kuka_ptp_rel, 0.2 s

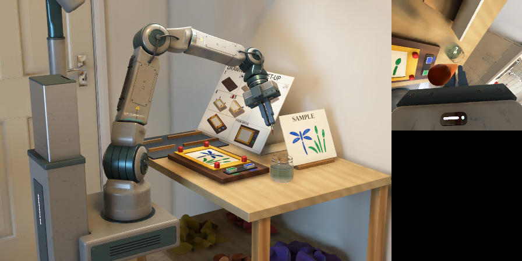R joints -43 24 -51 94 -20 74 -31, 525 -92 168, -10 -60 -79, 55 -69 46, 6. Torso joints 358. Base. Camera -645 -1563 631, 50 83 -25, 85 -52 -1

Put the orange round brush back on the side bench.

PTP_REL {A1 0.65, A2 -0.17, A3 3.70, A4 -0.06, A5 -3.55, A6 1.04, A7 -12.65}
GRIP(0.0)
